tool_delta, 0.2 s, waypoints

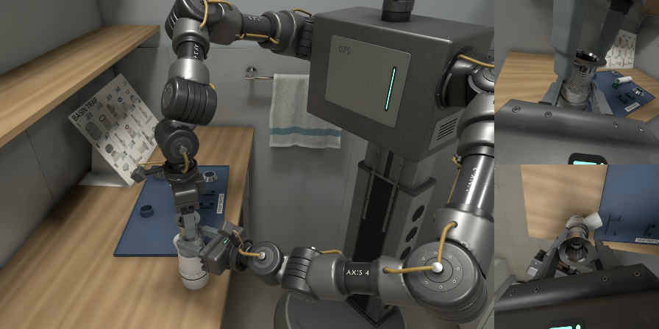R -141 534 599, 0 100 0, -29 0 96, 67. L -141 581 598, -84 14 52, 52 -1 85, 47. Base. Camera 729, -1 54 84, 100 2 0

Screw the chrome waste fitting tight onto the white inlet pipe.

R501500500500500437500 L500500500500500500490 B500500500
